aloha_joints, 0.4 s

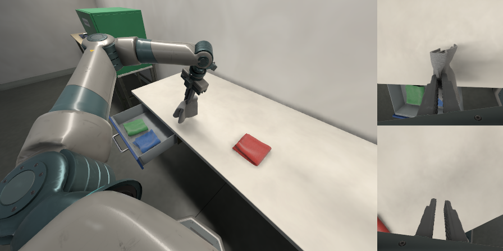R joints 129 63 -124 111 -74 85 -83, 527 -403 1001, 0 0 -100, -82 -58 0, 18. L joints 105 48 -101 109 85 -101 43, 597 347 972, 10 33 -94, -26 -90 -34, 9. Torso joints 639. Base. Head 32 46. Camera 124 42 1365, 59 37 -72, 53 -85 0
[1.828, 0.842, -1.755, 1.906, 1.476, -1.763, 0.748, 0.07, 2.255, 1.092, -2.170, 1.937, -1.285, 1.487, -1.446, 0.14, 0.639, 0.000, 0.000, 0.000, 0.559, 0.802]

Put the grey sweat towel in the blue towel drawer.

[1.860, 1.068, -1.766, 2.002, 1.436, -1.774, 0.620, 0.03, 2.253, 1.091, -2.170, 1.937, -1.286, 1.486, -1.445, 0.14, 0.640, 0.000, 0.000, 0.000, 0.559, 0.802]
